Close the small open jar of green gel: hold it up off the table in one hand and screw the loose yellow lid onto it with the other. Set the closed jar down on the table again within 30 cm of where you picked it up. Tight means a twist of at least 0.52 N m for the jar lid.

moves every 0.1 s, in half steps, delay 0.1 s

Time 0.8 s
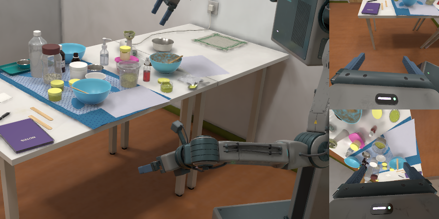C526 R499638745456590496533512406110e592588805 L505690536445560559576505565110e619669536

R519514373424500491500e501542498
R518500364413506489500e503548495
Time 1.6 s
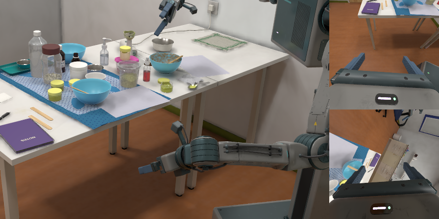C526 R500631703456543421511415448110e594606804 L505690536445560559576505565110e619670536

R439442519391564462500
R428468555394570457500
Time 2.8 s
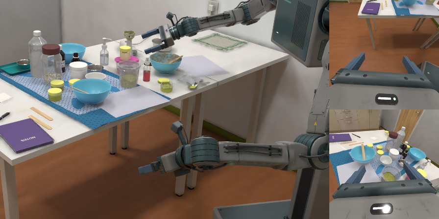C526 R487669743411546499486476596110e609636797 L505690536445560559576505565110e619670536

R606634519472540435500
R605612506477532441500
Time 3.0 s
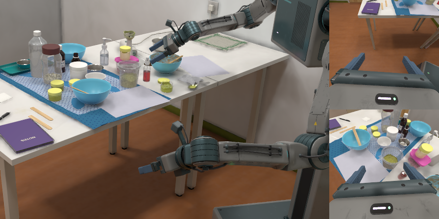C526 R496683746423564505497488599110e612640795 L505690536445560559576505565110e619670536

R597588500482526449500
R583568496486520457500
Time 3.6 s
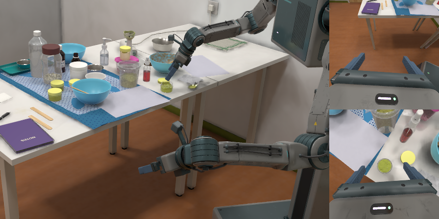C526 R516702745453588507513500599110e617645792 L505690536445560559576505565110e619670536

hold
hold
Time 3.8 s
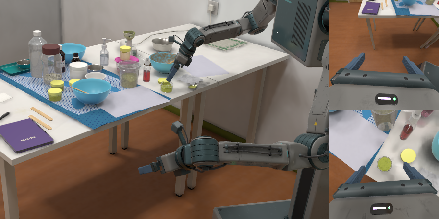C526 R517702745454589507514500599110e617646792 L505690536445560559576505565110e619670536

hold
hold
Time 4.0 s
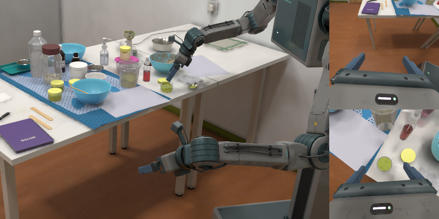C526 R517702745454589507514500599110e617645792 L505690536445560559576505565110e619670536

hold
R503494499
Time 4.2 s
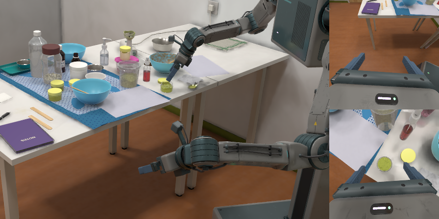C526 R517702745454589507514500599110e617645792 L505690536445560559576505565110e619670536

hold
R503494499
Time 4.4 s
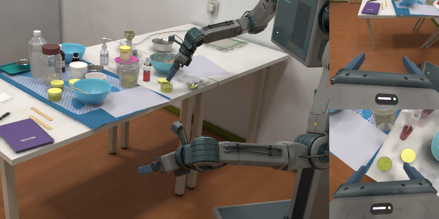C526 R517702745454589507514500599110e617645793 L505690536445560559576505565110e619670536

hold
hold
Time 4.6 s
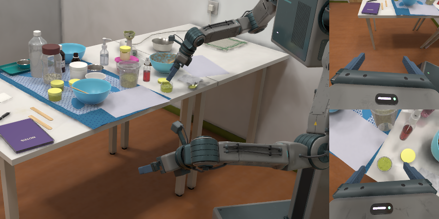C526 R517702745454589507514500599110e617645793 L505690536445560559576505565110e619670536

hold
R497506501500500500470
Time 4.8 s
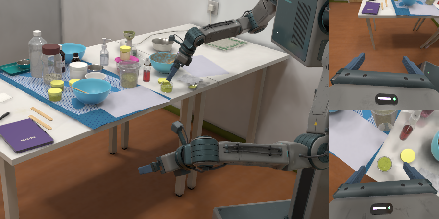C526 R517702745454589507514500599110e617645793 L505690536445560559576505565110e619670536

R492516502
R486534503
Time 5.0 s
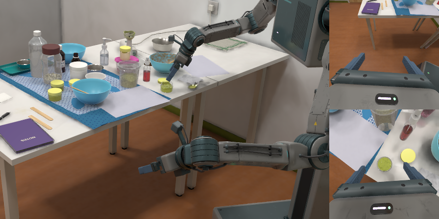C526 R517703745454589507514500599110e617645792 L505690536445560559576505565110e619670536

R482548502
R484558502
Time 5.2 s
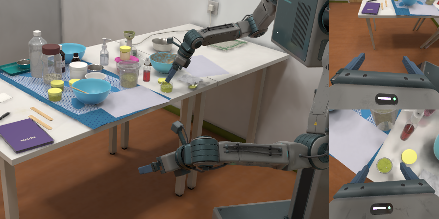C526 R515706746455589507514500599082e617649790 L505690536445560559576505565110e619670536

R491558499500500500500
R500548500
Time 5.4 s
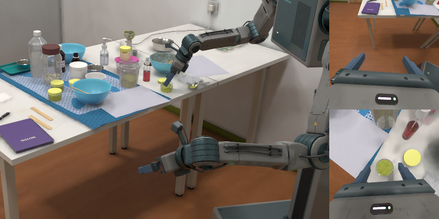C526 R513711746455589507514500599080e618655785 L505690536445560559576505565110e619670536

R503534499
R502518501500500500500
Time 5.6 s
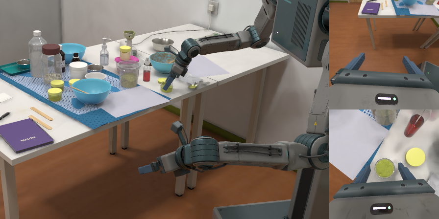C526 R513716746455589506514500599080e620659781 L505690536445560559576505565110e619670536

hold
hold
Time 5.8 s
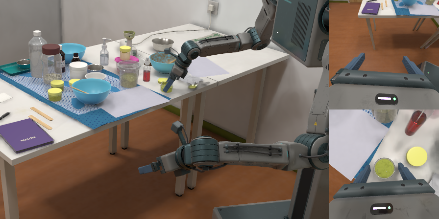C526 R513718746455589506514500599080e621661780 L505690536445560559576505565110e619670536

R502498501500500500460
R502498501500500500460
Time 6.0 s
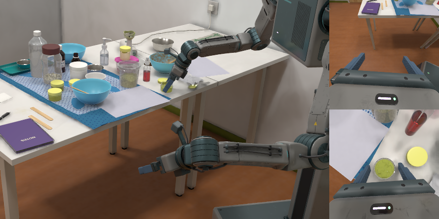C526 R513718746455589506514500599080e620661780 L505690536445560559576505565110e619670536

R503498499500500500460
hold
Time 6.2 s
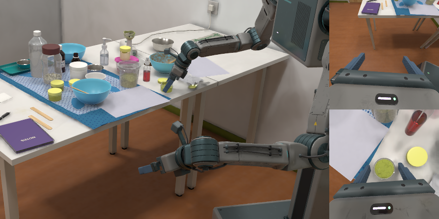C526 R513718746455589506514500599080e620661780 L505690536445560559576505565110e619670536

hold
R502496501500500500460
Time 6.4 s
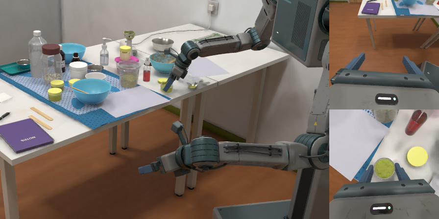C526 R513718746455589506514500599057e620661780 L505690536445560559576505565110e619670536

R502496501500500500490
R502496501500500500490
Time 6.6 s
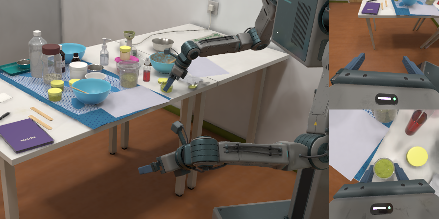C526 R513718746455589506514500599057e620661780 L505690536445560559576505565110e619670536

R503498499500500500490
hold
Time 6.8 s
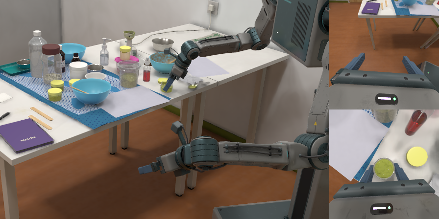C526 R513718746455589506514500599057e620661780 L505690536445560559576505565110e619670536

hold
hold
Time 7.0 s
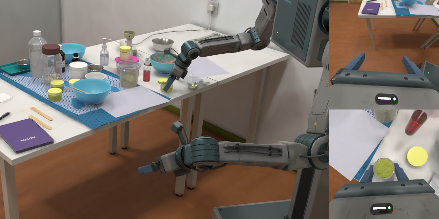C526 R514718746455589506514500599057e620661780 L505690536445560559576505565110e619670536

R500496500
hold
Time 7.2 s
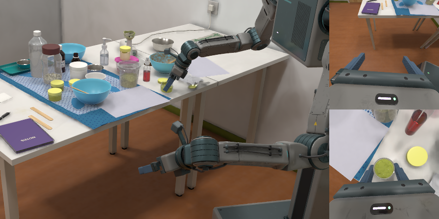C526 R514718746455589506514500599057e620661780 L505690536445560559576505565110e619670536

hold
R503488499500498500500 L499498509502502501470
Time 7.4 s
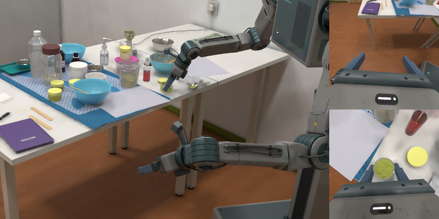C526 R513718746455589506514500599057e620661780 L505690536445560559576505565110e619670536

R503474499500496500500 L493500522505504503500
R501450496500492500500 L485506548508506506500
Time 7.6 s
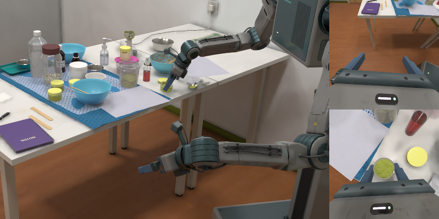C526 R513717746455589506513500599057e620661780 L505690537446559559576505565110e618670536

R493432486499490502500 L477510569514508507500
R478428458499484502500 L469514595519512511500
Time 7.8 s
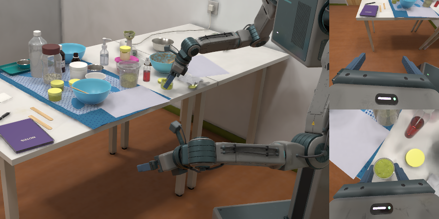C526 R513713745455589505511500599057e619658782 L503691541446557562577504563095e617671538

R460436427500482500500 L462514612523514513500
R447458401500480500500 L460516623523514513500
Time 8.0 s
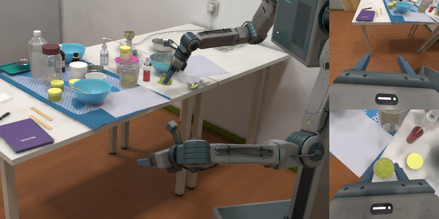C526 R511706742454589502506500600057e617655784 L500692550446551568579503561080e615673542

R441478387500480500500 L460516626523514513500
R441490380500480500500 L462516627523514513500
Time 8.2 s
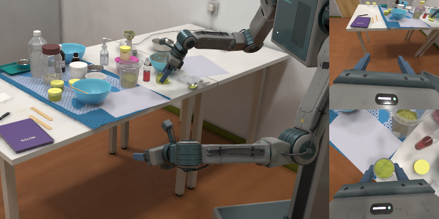C526 R506703733455589500500500600057e612663776 L496694561448544573582502557080e611675549

R444492377501482503500 L465514629523512513500
R446492376501482503500 L467512630523512513500
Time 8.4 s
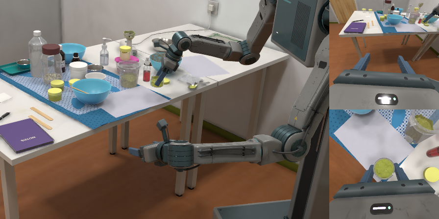C526 R500703722455589497494500600057e607674763 L492696572449536578584501554080e607676556

R449492376499482502500 L468510628523510513500
R452492375500482500500 L470508629522510510500
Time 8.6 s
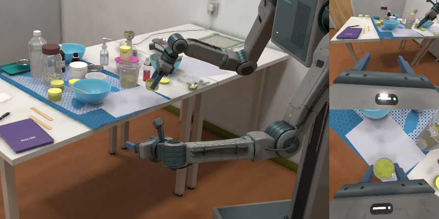C526 R496702711454589495489500599057e602681747 L489697584451529582586501551080e604677563

R453492374500482500500 L473508629522510510500
R455490375500482500500 L474506630520510509500
